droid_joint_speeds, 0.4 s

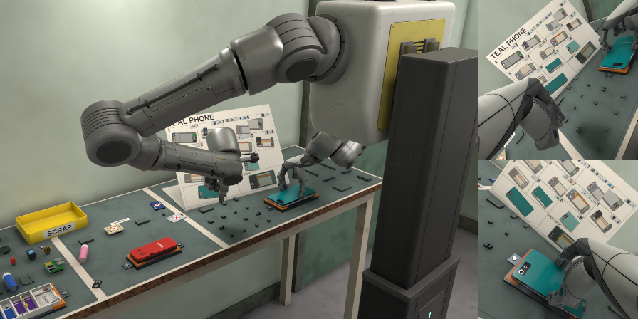R joints 34 48 -100 123 -12 -80 111, 400 -153 39, 1 1 -100, 100 -3 1, 56, tips 13 16 134, 26 87 136, 7 90 136, -11 46 61. L joints 40 58 -98 130 -7 -60 86, 411 145 98, 0 0 -100, -89 45 0, 0, tips 23 -48 87, 19 -52 135, 6 -47 80, -11 -43 72. Torso joints 899. Base. Camera -518 901 697, 69 -62 -37, -66 -75 2

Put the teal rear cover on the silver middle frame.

[-0.01, -0.01, 0.00, -0.02, -0.01, 0.01, 0.00, 0.60, -0.002, -0.007, 0.002, 0.002, 0.003, 0.001, 0.001, 0.001, 0.003, 0.000, 0.000, 0.005, 0.00, 0.00, 0.00, 0.00, 0.00, 0.00, 0.00, 1.00, 0.000, 0.000, 0.000, 0.000, 0.000, 0.000, 0.000, 0.000, 0.000, 0.000, 0.000, 0.000, 0.000, 0.000, 0.000, 0.000]
